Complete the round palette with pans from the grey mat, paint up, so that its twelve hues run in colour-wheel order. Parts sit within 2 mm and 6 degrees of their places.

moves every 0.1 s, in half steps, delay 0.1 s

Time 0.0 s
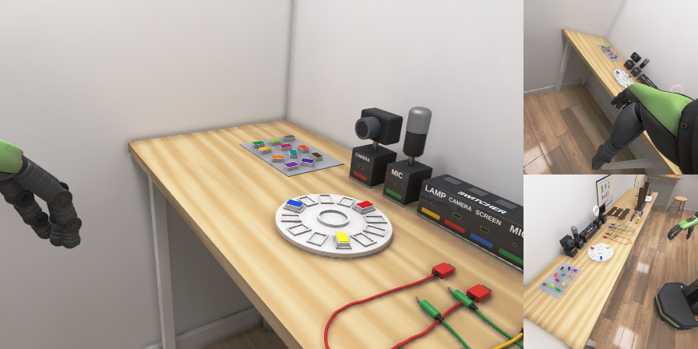C524 R445548316499600500554500584096t515488623i521606624m504606625r487607622e404546246

hold
Rm500498500
Ri498500500m500481499r500489501
Ri496500500m500456485r500458494
Ri495500500m502445462r502437467
Rm502460457r503450448
Ri498500500m502483470r502479458
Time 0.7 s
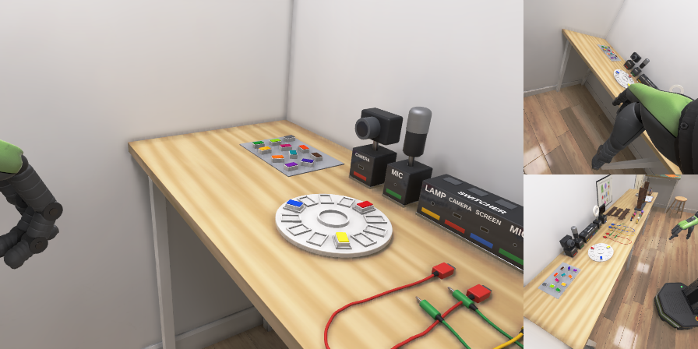C524 R445548316499600500554500584076t515488623i517605624m505552599r488549602e404546246

Rr501497480
Rm500499494r500499493
Rt500501500i500499500m500500495r500500495
R508500502498502500500t500509501i500491501
R524500503496504498500t500514501i500488501
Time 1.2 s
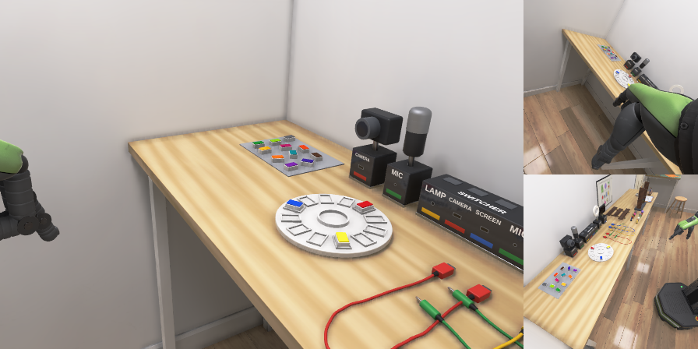C524 R445548316499600500554500584070t515489623i515604624m506543575r490540567e404546246

R542500503492506496500t500515501i500485501
R560500503488510496500t500513500i500486500
R576498502486516496500t500513500i500487500
R588498496486522494500t500513500i500488500
R592502488486528494500t500512500i500489500
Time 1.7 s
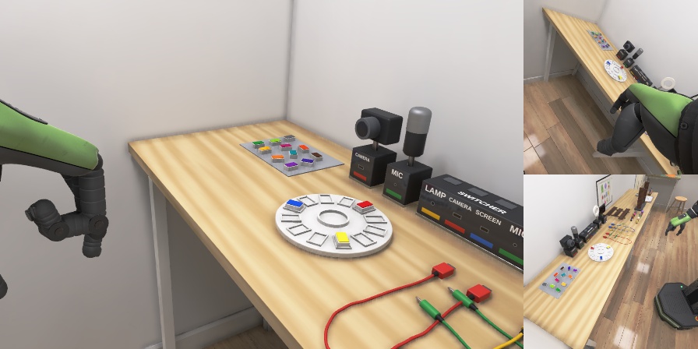C524 R460548316503599490563506577036t515511624i516581625m506544574r490540566e420545250

R589510478488530496500t500504500i500496500r500500499
R579518472492530496500t501514498i501486498m500500497r500500497
R569522470494526494500t500502500i500498500m501500500r501500500
R555520473496522494500t500502500i500497500m500500501r500500501
R543516479498516496500t499496501i499505501
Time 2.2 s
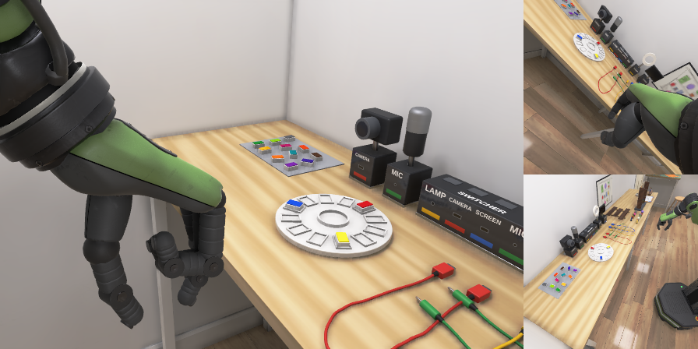C524 R482552310503598481581509557017t516524624i516569625m507543573r490540565e439539246

R526508487498510496500
R510502494
hold
hold
B501500501
B507500508
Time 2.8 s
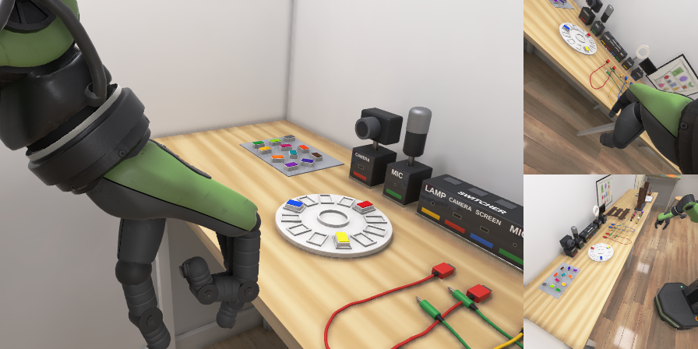C524 R487554307503598480585508552022t515521625i515572626m506543574r490540566e442538242

B518500520
R502502506 B530501534
B541502546
B550502554
R500502508 B557503561
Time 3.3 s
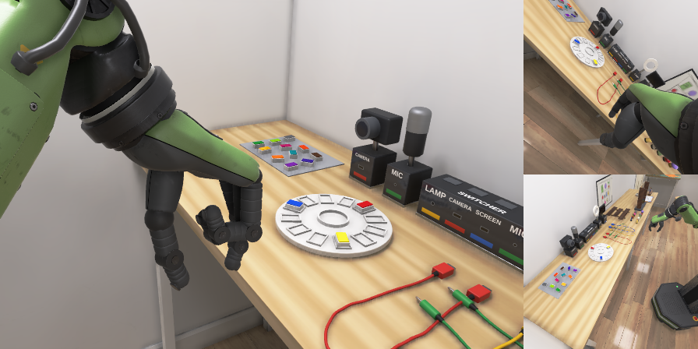C524 R487553329505598481579508560022t515521625i515572626m506543574r490540566e449538261

R498500504500500500500 B561504567
B563504570
B563504567
B561504565
B556503560
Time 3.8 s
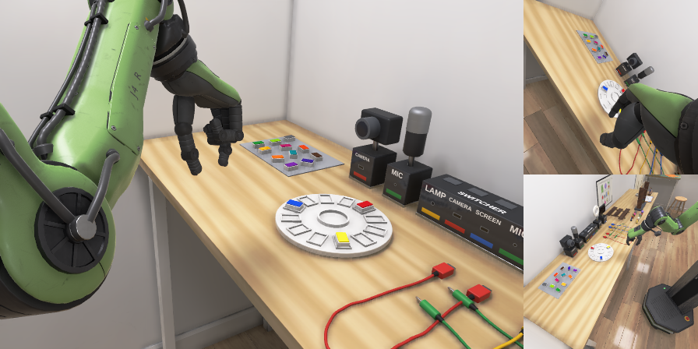C524 R480554389510598482562508578022t515521625i515572626m506543574r490540566e460538313

B548503552
B539502543
B528501530
R500498492 B517501517
B507501507
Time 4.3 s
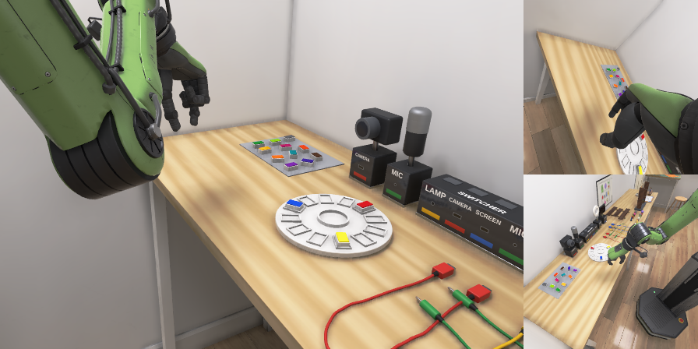C524 R465554430513598484547508588022t515521625i515572626m506543574r490540566e459538352

B508501501
B518501502
B531501503
B542501503
R500504510 B552501504
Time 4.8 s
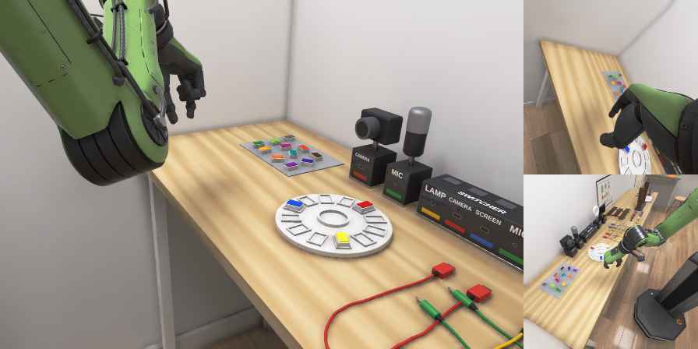C524 R462553438513598486544507589022t515521625i515572626m506543574r490540566e459538363

B558501505
B562500505
B563500505
B562500507
B560501507
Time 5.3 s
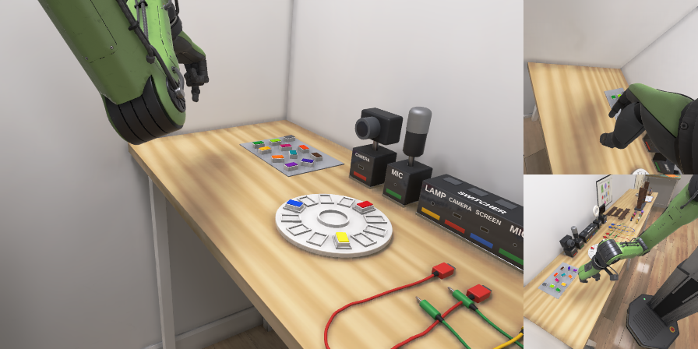C524 R460554475514598485542508590022t515521625i515572626m506543574r490540566e458538396

B555500506
B547500504
B537500504
B526500504
B514500502
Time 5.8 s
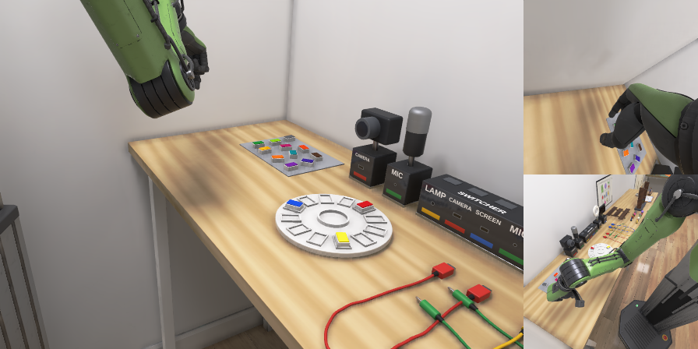C524 R457554506514598485540508591022t515521625i515572626m506543574r490540566e457538426

hold
hold
hold
hold
hold
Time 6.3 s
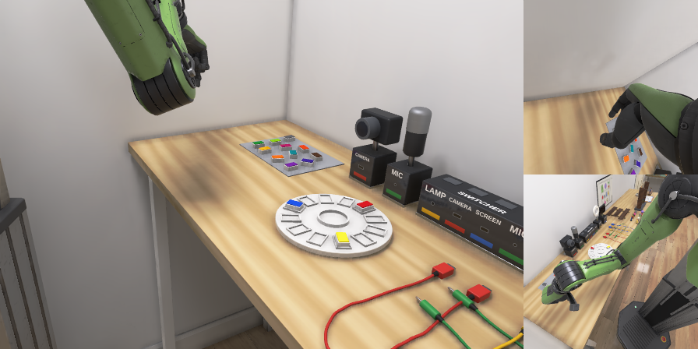C524 R456554508514598486540508591022t515521625i515572626m506543574r490540566e457538430

hold
hold
hold
R516504502500506498500
R534512505500512496500
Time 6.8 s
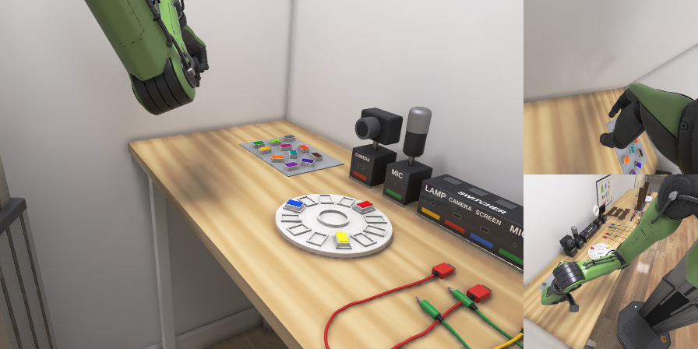C524 R456554509514598486540508592022t515521625i515572626m506543574r490540566e457538430

R554522507502518496500
R572528508504522494500
R588530508504528492500
R598532508504530492500
R602534506506532492500
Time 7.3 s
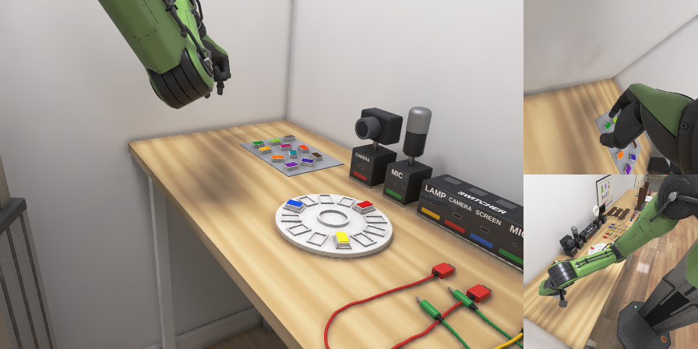C524 R470559511516598485554505584022t515521625i515572626m506543574r490540566e466533429

R604534505506532494500
R606532503506530494500
R606530501508530494500
R604530497510530494500
R604528495510528496500
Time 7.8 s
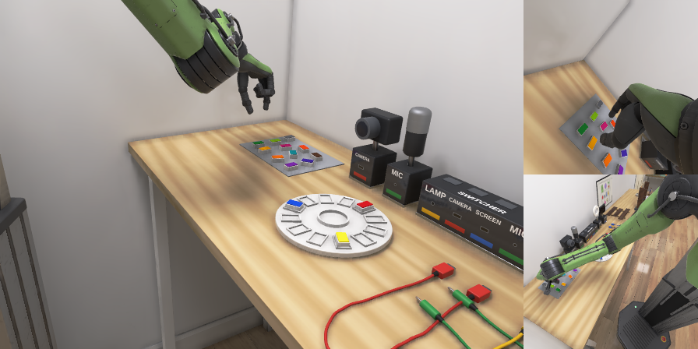C524 R501570513516598485578496562022t515521625i515572626m506543574r490540566e476526430

R598526494508526496500
R584524492508524498500
R564520490508518498500
R544516489506512498500
R524508493
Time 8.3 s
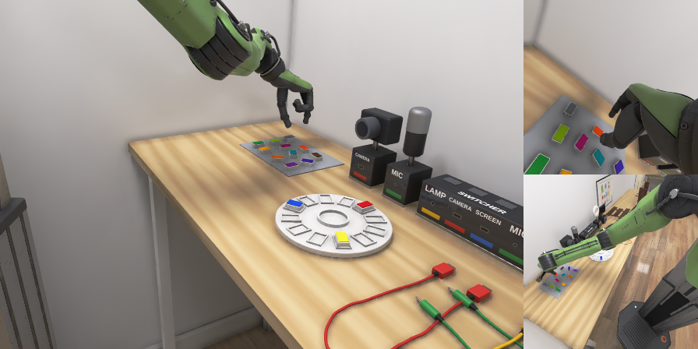C524 R525577512515598489590491542022t515521625i515572626m506543574r490540566e480522433

hold
hold
R498498500500500500500
R500500500
R502508498496500502500
R502518496494500504500
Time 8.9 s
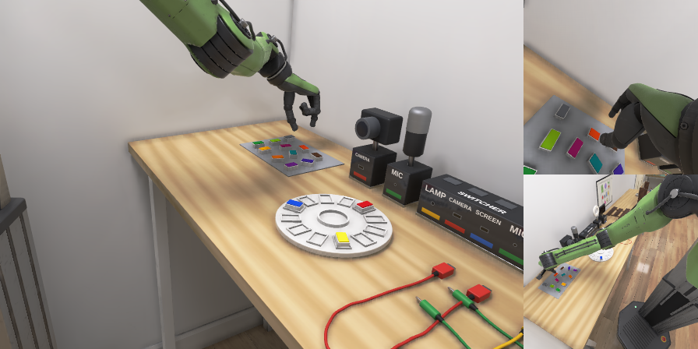C524 R528579511515598490591490539022t515521625i515572626m506543574r490540566e481521434

R502530496494500504500
R502540494496500506500
R500540496
R500532496500498504500
R500516498
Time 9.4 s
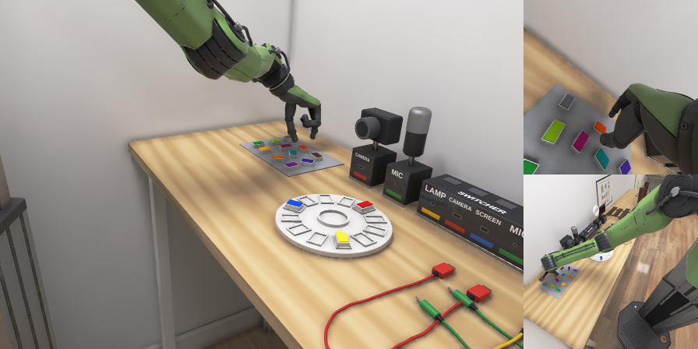C524 R528587510511598486592496540022t515521625i515572626m506543574r490540566e478523437

hold
hold
R500510500500500502500t500506500i500495500
R500520500502500502500t500507500
R500518502502500502500i500494500
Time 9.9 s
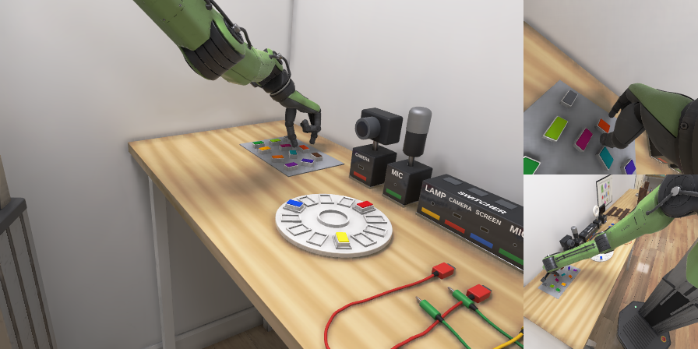C524 R529590509510599486591497540020t515522625i515572626m506543574r490540566e477523438

R502510500t500506500i500494500
Rt500505500i500494500
Rt500505500i500494500
Rt500505500i500494500
Rt500503499i500496499
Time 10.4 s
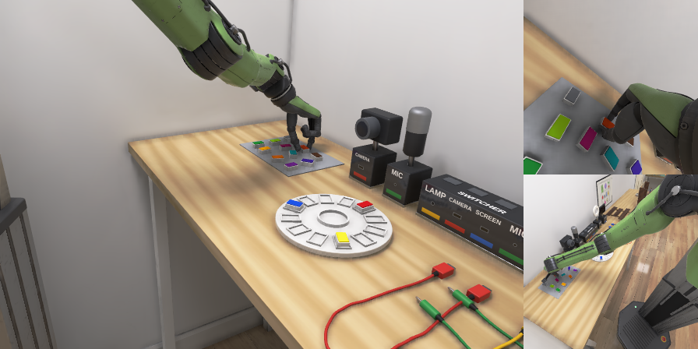C524 R529593510509599487591497540007t515531625i515563626m506543574r490540566e476523439

Rt500508497i501491497m500500498r500500498
Rt501513495i502487495m500500497r500500497
Rt501515495i502487495m500500497r500500497
R498500500i502487496m500500497r500500497
R498498500m500500497r500500497
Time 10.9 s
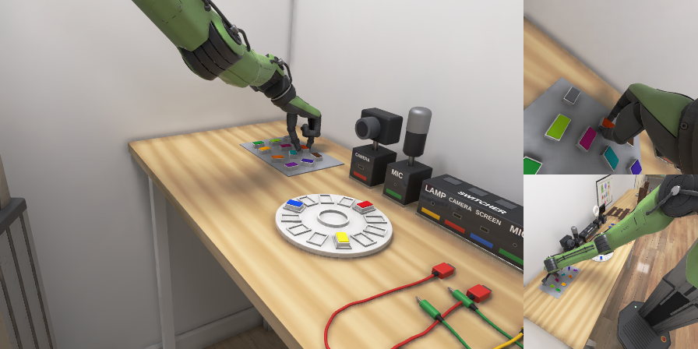C524 R529593509509599487591497540005t515532624i515561625m506544572r490540563e476523439

R500484500500500498500m500500497r500500497
R506468500502500494500t502514496m500500497r500501497
R516462498508494490500
R524466495516488486500m500500497r500501497
R528474491520482486500
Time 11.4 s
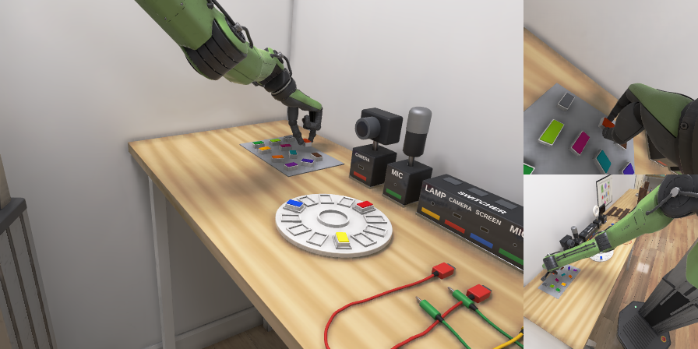C524 R530588510512599488591494541005t515532624i515561626m506544568r490541559e479522435

R528480485522476487500i502486495m500500497r500501498
R520484480520470490500
R513488478516468492500m500501498r500501499
R505492476512466496500
R497494476510464498500
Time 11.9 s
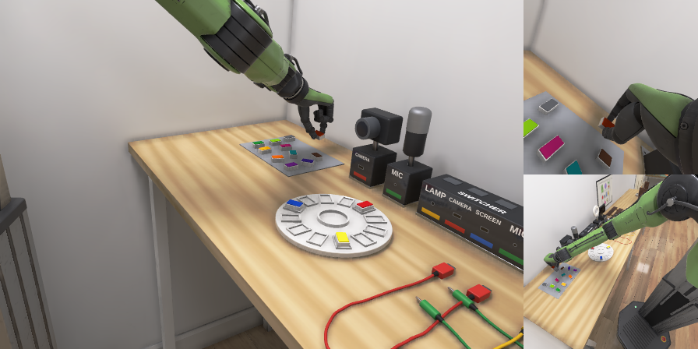C524 R537582506523596512577474559005t515532624i515561625m506544564r490542556e489516418

R489494476506464500500
R481494476504464504500
R477496473502462506500
R473496471500462506500
R469496471498464508500
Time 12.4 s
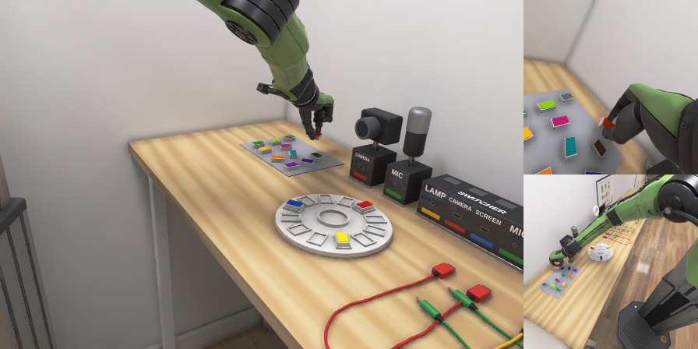C524 R534580500517596524555471578006t515532624i515561625m506545563r490543556e497503407

R467496469496464510500
R467496467496464512500
R467498463494466514500
R469498457492468514500
R471498453492468516500
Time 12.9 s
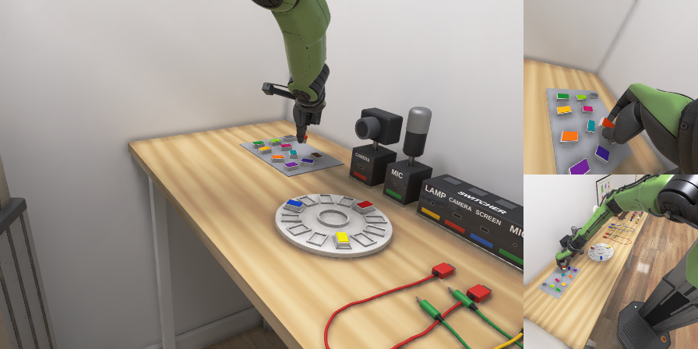C524 R524580491497597524525478594006t515532624i515561625m506545563r490543556e503491404

R475498445492468518500
R482498434490468518500
R496498418490472518500
R508498404490476518500
R524500399490484512500
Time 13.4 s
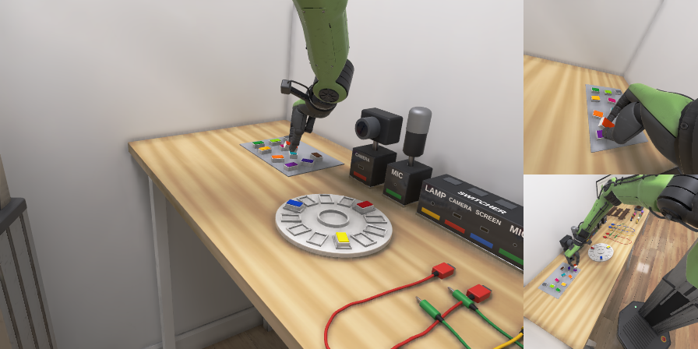C524 R518580473477597511499488599006t515532624i515561625m506545563r490543556e506483405

R538500399492490506500
R548500403494496500500
R554500407496500494500
R556502409496502490500
R560504411498504484500
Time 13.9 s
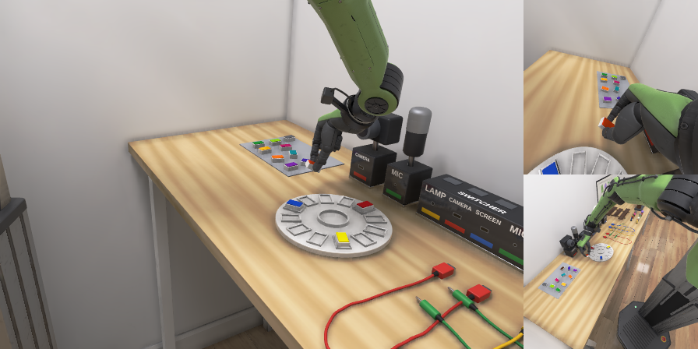C524 R530580446473596503491494599006t515532624i515561625m506545563r490543556e505483399

R562508413501504478500
R562510417501504474500
R556514427499506472500
R548518439499506472500
R533522459499506476500
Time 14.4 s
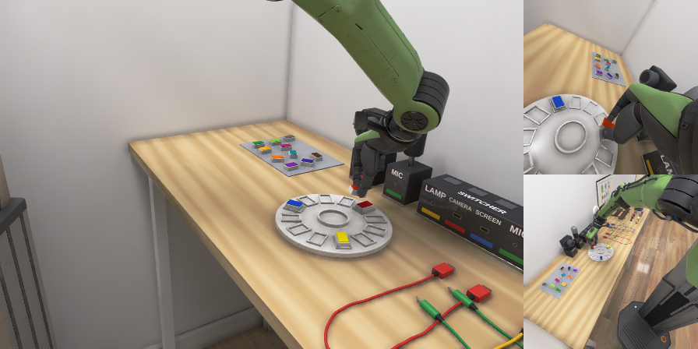C524 R547582423493600504494496600006t515532624i515561625m506545563r490543556e501489393

R519524478498506484500
R508516492498504492500
hold
hold
R500500500500500500500
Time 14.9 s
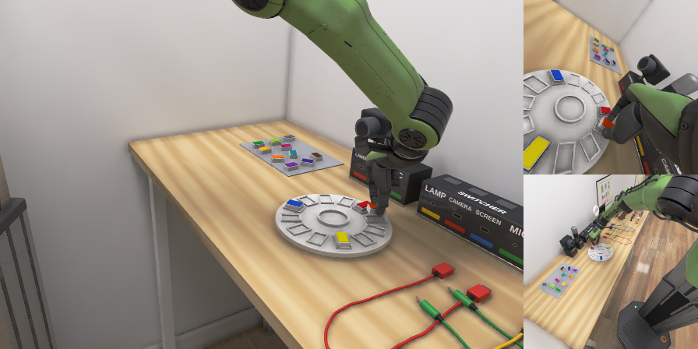C524 R553587417506600503498497600006t515532624i515561625m506545563r490543556e499494391

hold
R500508500502500496500
R500516500502498492500
R498516500500498492500
R498512500500500494500
R498508500
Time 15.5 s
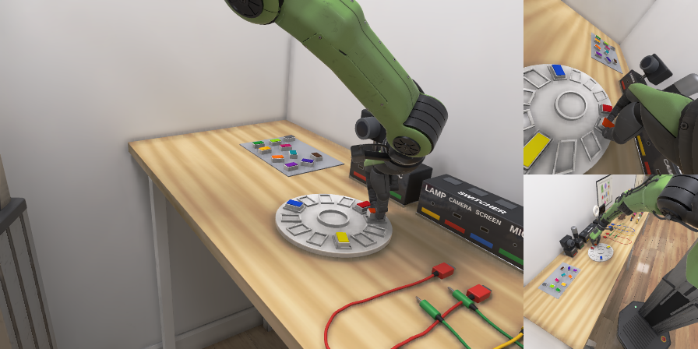C524 R553589417511599504497497600006t515532624i515561625m506545563r490543556e498496390

R500506500
R500502500500500498500
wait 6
Rt500507498i501493498
Rt500501500i500499500
Rt500498500i500501500
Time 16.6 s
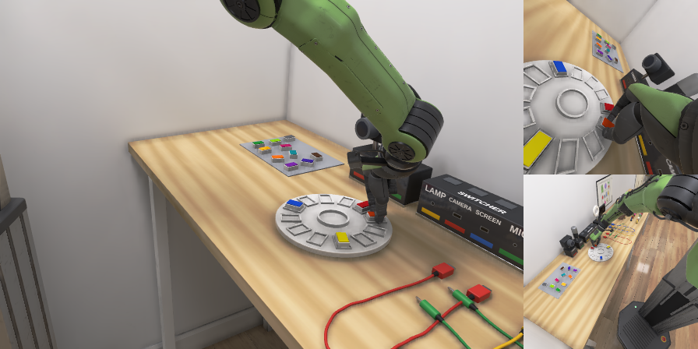C524 R553591417513599504497496600006t515532624i515561626m506545563r490543556e497497390

Rt500497500i500503500
Rt500496500i500504500
Rt500496500i499505500m500500502r500499502
Rm500497504r500499505
Ri500502500m500499504r500499506
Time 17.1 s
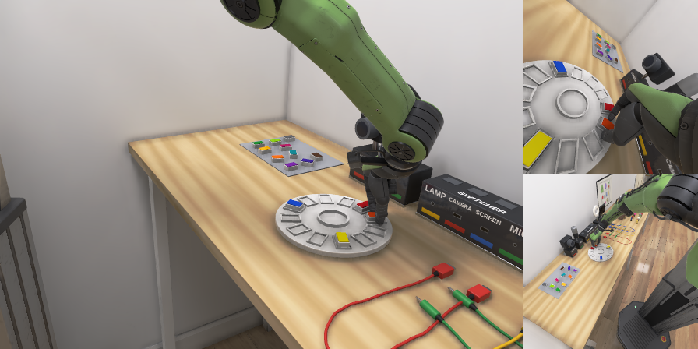C524 R553591417513599504497496600012t515528624i515565626m506545563r490543556e497497390

Rm500498505r500499506
Rm500500507r500499505
R500496498500500502500
R500488498500500504500
R500484500500500506500r500500501
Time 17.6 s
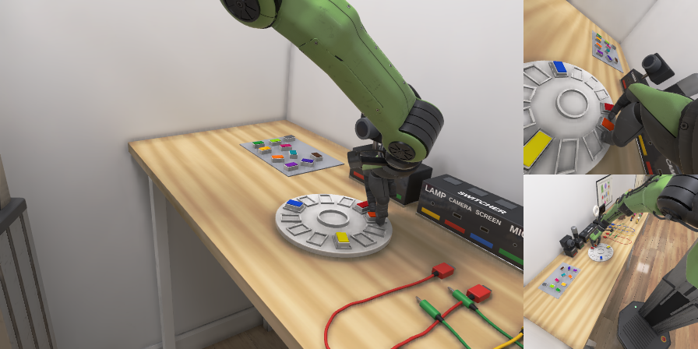C524 R553590417512599504497496600014t515526624i515568626m506543573r490541565e497496390

R500484502500500506500
R500490500
hold
hold
hold
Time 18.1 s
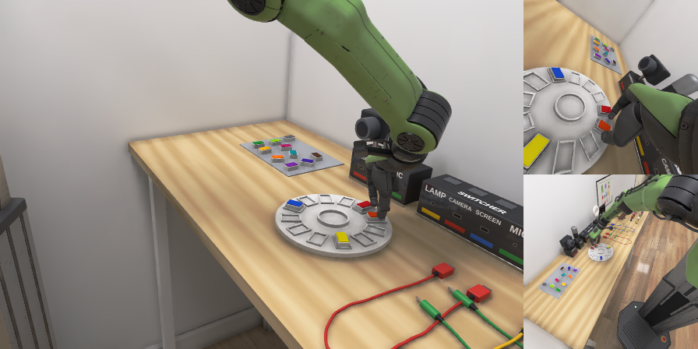C524 R553587417508600504497496600015t515526624i515568626m506543574r490541566e498495390

R496488506500496504500t500496500i500504500
R492476516500492508500
R481474536500488512500t500496500
R469476557500484516500
R454480571498482518500
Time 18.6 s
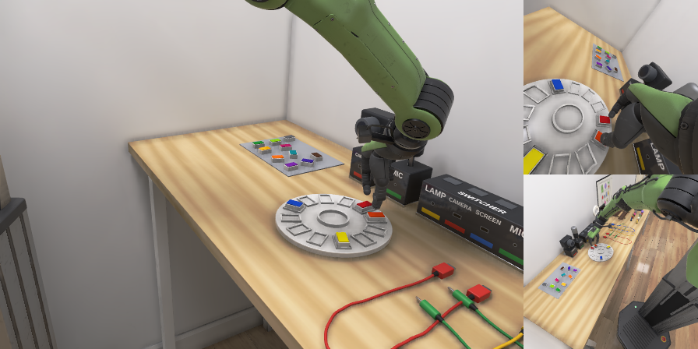C524 R550583422501600504490496599021t515522624i515572626m506543574r490541566e500491392

R442486579496482518500
R436490580494482516500
R434490580492484514500
R434492582494486510500
R436494584496488506500
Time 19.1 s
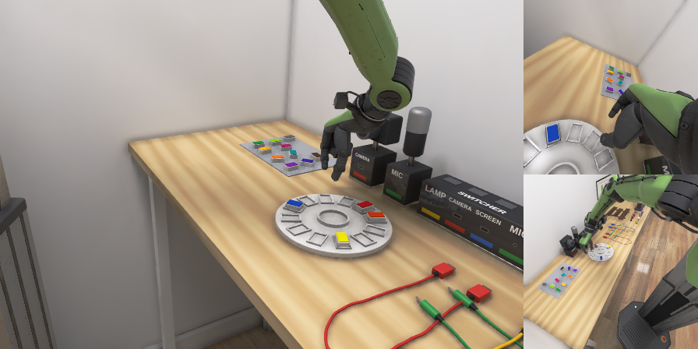C524 R533580443486599497474499597021t515521624i515572626m506543574r490541566e506480400

R446496589496490498500
R458498593500494488500
R476498591504502480500
R494498586509510474500
R510500570511516472500
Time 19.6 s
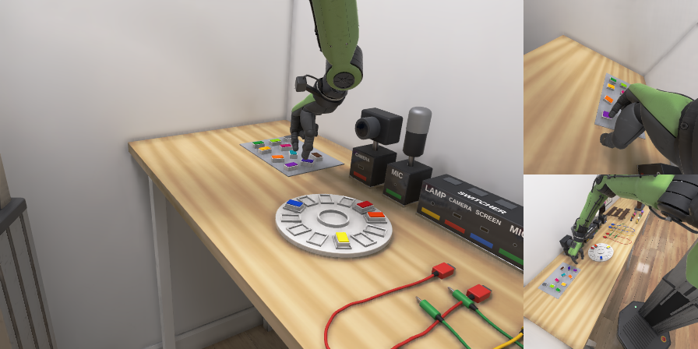C524 R522579465493600495470503595021t515521624i515572626m506543574r490541566e508473412

R521502553513520472500
R525502539513522474500
R525502531511524474500
R525504523509526476500
R522504517509526476500
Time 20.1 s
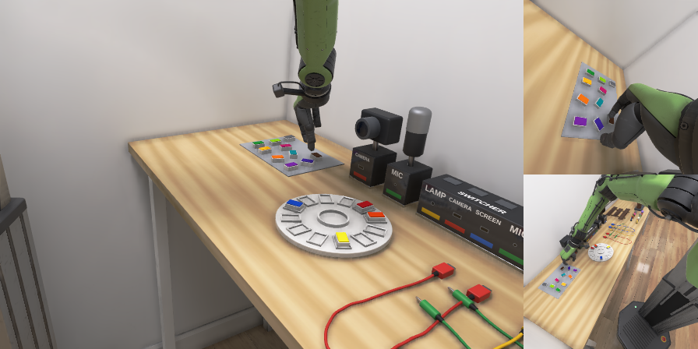C524 R528579480519598504489498599021t515521624i515572626m506543574r490541566e508477411

R518506512507528478500
R514508510505528478500
R506510510503528478500
R498510510500530482500
R488514510498528486500
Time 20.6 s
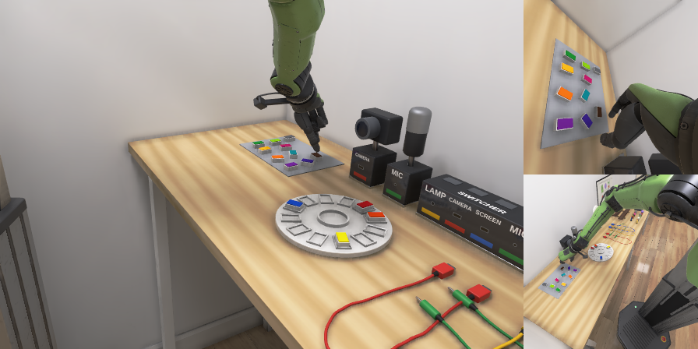C524 R533581483539592501514492599021t515521624i515572626m506543574r490541566e503489404

R480518512494524488500
R480524512494518494500
R484526510498510500500
R492518506
R498506502500502500500
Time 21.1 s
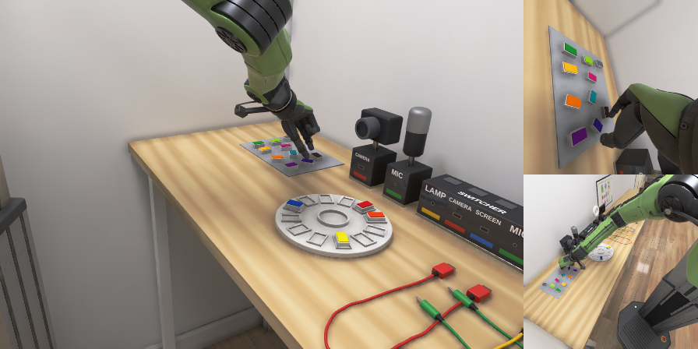C524 R528587486545589490533494594021t515521624i515572626m506543574r490541566e494507403

hold
hold
hold
R500506500e502504498
R500512500e502512498
R500510500e502510498
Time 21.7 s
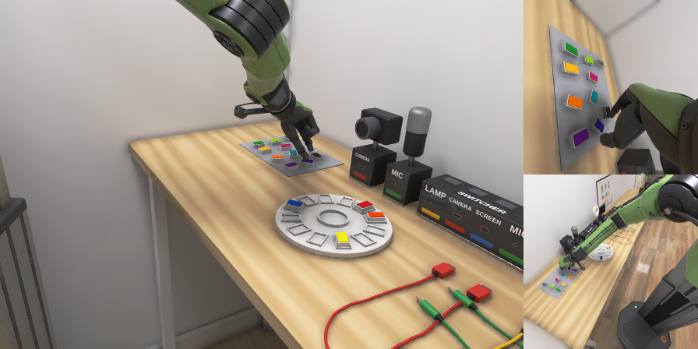C524 R528588486545589489533494594021t515521624i515572626m506543574r490541566e493509404

hold
hold
hold
hold
R500508500t501502500i500498500
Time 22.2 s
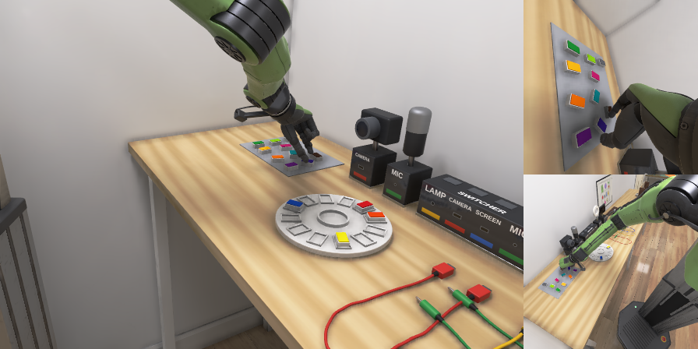C524 R528589486545588490533494594021t515521624i515572626m506543574r490541566e494510404

R500516500500498502500t500506499i500493499
R498516500t500501500i500498500
R500512500t500501500
R500508500
R500506500
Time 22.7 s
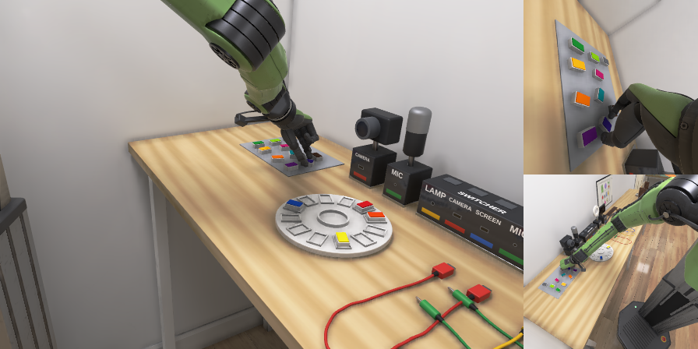C524 R528592486544589490533494594017t515524624i515569626m506543574r490541566e492513404

R500504500500502500500
hold
R498500500500500500500
hold
Rt501503500i500494499
Rt501504500
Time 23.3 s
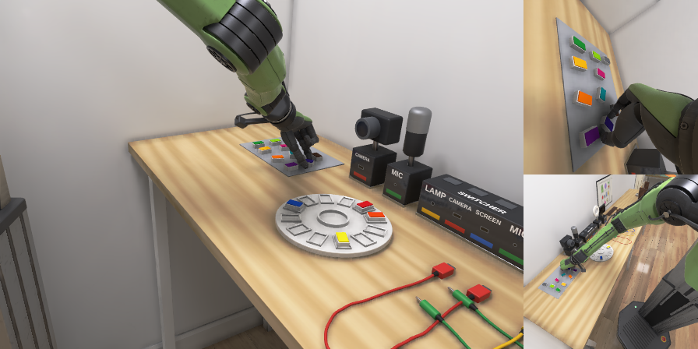C524 R528593486544589489533495594017t514524624i515570626m506543574r490541566e491514404

Rt501504500i500494500
Rt501504500i500496500
Rt500504500i500496500
Rt500505500i500495500
Rt500505500i500495500
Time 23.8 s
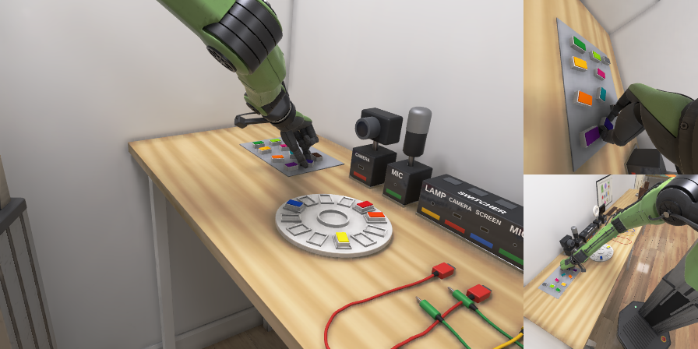C524 R528593486544589489533495594009t515529624i516562625m506543574r490541566e491514404

Rt501503499i501497499
R502500500t501508498i501492497m500500498r500500498
Rt502512496i502489495m500500497r500500497
Rt501507498i501494498m500500497
Rt501506499i501496499m500500497r500500497
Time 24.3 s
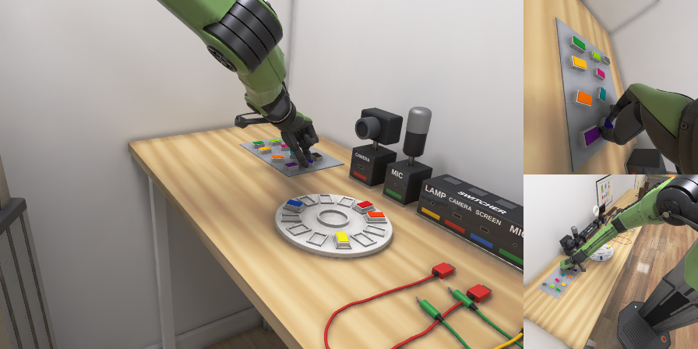C524 R528593486544589489533495594006t515530624i516559625m507543572r490541563e491514404

Rm500500497r500500497
Rm500500497
Rm500500497r500501498
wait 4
R502500502
hold
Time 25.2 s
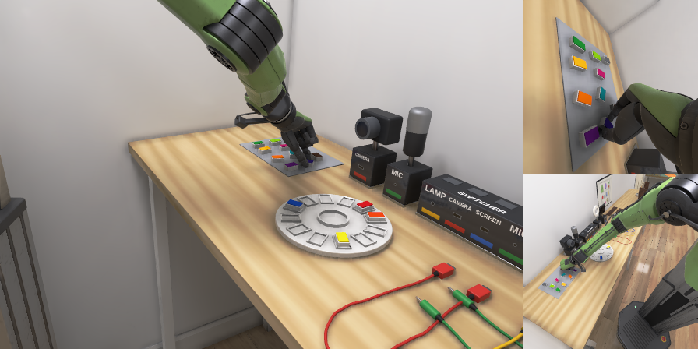C524 R528593486544589489533495594006t515530625i516561625m507543567r490542559e491514404

hold
hold
R500488498500500498500
R500472494498502496500
R500462480498508496500
R501458464498518496500
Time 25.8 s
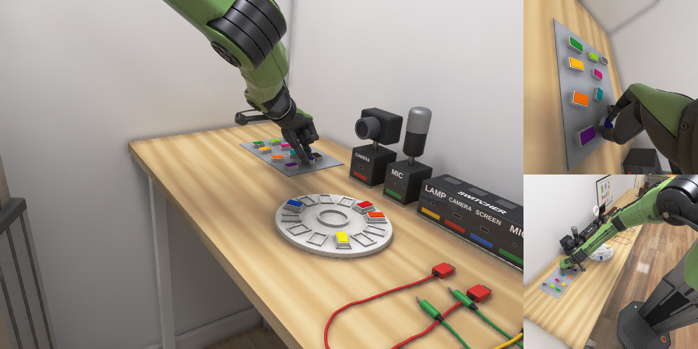C524 R529591486545589489533495594006t515530625i516561625m507543567r490542559e493511404

R499462446496526496500
R498470436496530494500t501506498i501494498m500501499r500500499
R494478426498532494500t501507498i501493498m500501498r500501498
R488484420500532494500t501508497i501491497r500501498
R484492416502532496500t501510497i501490497m500501498r500501498
